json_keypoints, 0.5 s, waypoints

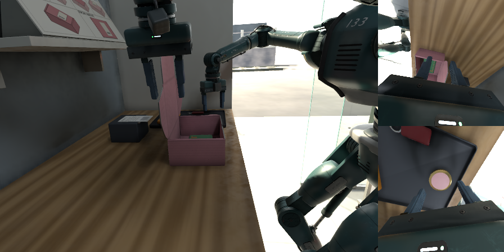R 477 -304 62, -1 0 -100, -85 -52 1, 79. L 554 261 232, -2 -21 -98, 100 5 -3, 44. Base. Camera 453 685 303, 14 -94 -32, -99 -13 -5
{"right": {"points": [477.9, -304.3, 181.6, 519.1, -278.4, 61.2, 434.4, -330.2, 62.0]}, "left": {"points": [556.1, 286.1, 349.6, 585.7, 262.4, 231.4, 522.2, 259.6, 233.2]}, "base": [0.0, 0.0, 0.000]}

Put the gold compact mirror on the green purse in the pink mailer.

{"right": {"points": [479.1, -305.7, 174.6, 526.8, -310.0, 53.9, 427.9, -301.1, 55.3]}, "left": {"points": [555.9, 285.9, 349.9, 585.5, 262.2, 231.7, 522.0, 259.4, 233.5]}}
